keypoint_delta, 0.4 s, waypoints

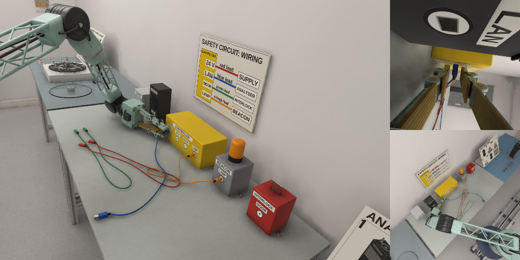R -91 574 1074, 79 8 -60, 6 -100 -5, 26. Base. Camera 626, 5 46 89, 99 -11 0

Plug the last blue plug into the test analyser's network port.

R469488521496504496495504494 B500500500
